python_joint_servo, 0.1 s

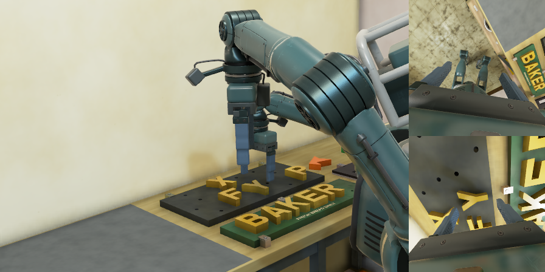R joints 33 84 -13 94 87 -110 137, 372 -523 58, 1 2 -100, -76 65 1, 87. L joints 148 14 -106 83 -35 98 -115, 352 22 294, 0 0 -100, 0 -100 0, 110. Torso joints 248. Base. Camera 261 1058 604, 15 -95 -26, -99 -14 -5
right.servo_j([0.579, 1.463, -0.231, 1.645, 1.521, -1.914, 2.385])
right.gripper.move(0.087)
left.servo_j([2.588, 0.239, -1.859, 1.445, -0.604, 1.718, -2.012])
left.gripper.move(0.110)
torso.move(0.248)
base.move(0.000, 0.000, 0.000)

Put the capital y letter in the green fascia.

right.servo_j([0.637, 1.442, -0.296, 1.638, 1.493, -1.907, 2.388])
left.servo_j([2.588, 0.239, -1.859, 1.446, -0.604, 1.717, -2.012])
